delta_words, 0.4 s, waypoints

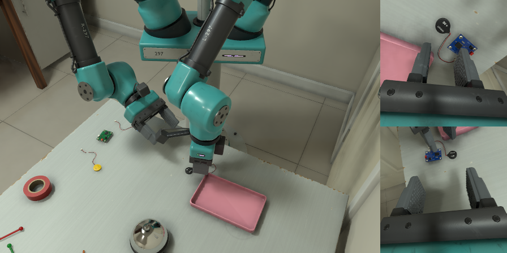R -75 593 567, 68 47 -57, -64 1 -77, 63. L 25 628 489, -4 100 1, 19 0 98, 38. Camera 666, -1 71 70, 100 1 0

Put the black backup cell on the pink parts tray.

R left 3 away 1 tipaway 0 L left 35 down 1 near 2 ccw 22 tipright 1 open 3
